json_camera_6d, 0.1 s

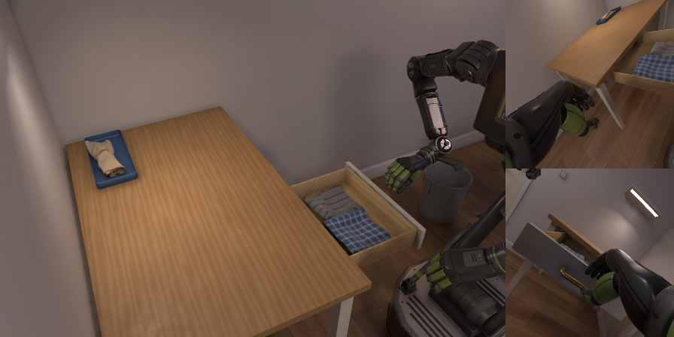R 493 69 1422, -51 83 23, -69 -24 -69, 27, tips 15 26 124, 21 68 125, 4 68 125, -13 68 121, -27 70 109. L 450 256 985, -7 64 76, 99 15 -3, 24, tips 15 -27 124, 21 -66 125, 4 -67 126, -12 -67 121, -28 -69 109. Base. Camera 1672, -4 -80 -60
{"right": {"position": [0.493, 0.069, 1.422], "rotation": [0.516, 0.509, -0.689, -0.687, -0.236, -0.688], "gripper": 0.027, "thumb": [0.015, 0.026, 0.124], "index": [0.021, 0.068, 0.125], "middle": [0.004, 0.068, 0.125], "ring": [-0.013, 0.068, 0.121], "little": [-0.027, 0.070, 0.109]}, "left": {"position": [0.450, 0.256, 0.985], "rotation": [0.135, -0.753, 0.644, 0.988, 0.151, -0.031], "gripper": 0.024, "thumb": [0.015, -0.027, 0.124], "index": [0.021, -0.066, 0.125], "middle": [0.004, -0.067, 0.126], "ring": [-0.012, -0.067, 0.121], "little": [-0.028, -0.069, 0.109]}, "base": [0.000, 0.000, 0.000]}

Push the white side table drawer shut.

{"right": {"position": [0.492, 0.073, 1.425], "rotation": [0.516, 0.506, -0.691, -0.691, -0.231, -0.685], "gripper": 0.027, "thumb": [0.015, 0.026, 0.124], "index": [0.021, 0.067, 0.126], "middle": [0.004, 0.067, 0.125], "ring": [-0.013, 0.069, 0.121], "little": [-0.027, 0.069, 0.109]}, "left": {"position": [0.450, 0.256, 0.985], "rotation": [0.135, -0.754, 0.642, 0.988, 0.151, -0.031], "gripper": 0.025, "thumb": [0.015, -0.028, 0.124], "index": [0.021, -0.066, 0.125], "middle": [0.004, -0.067, 0.126], "ring": [-0.012, -0.067, 0.121], "little": [-0.027, -0.069, 0.109]}, "base": [0.000, 0.000, 0.000]}
